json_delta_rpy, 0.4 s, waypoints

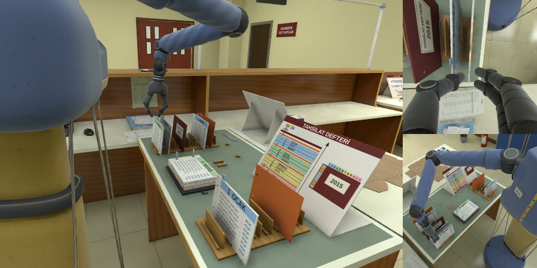R 708 -296 980, -4 13 -99, -26 96 14, 19, tips 0 -22 177, 15 20 178, -15 20 178. Base. Camera -664 -379 1333, 94 -12 -33, -12 -99 3

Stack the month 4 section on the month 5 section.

{"arm": {"position": {"x": -3.4, "y": -0.3, "z": -9.4}, "rotation": {"roll": 0.0, "pitch": -0.4, "yaw": -0.1}, "thumb": {"thumb_x": 0.0, "thumb_y": -0.4, "thumb_z": 0.0}, "index": {"index_x": 0.0, "index_y": 0.2, "index_z": -0.6}, "middle": {"middle_x": 0.0, "middle_y": -0.2, "middle_z": 0.0}}}
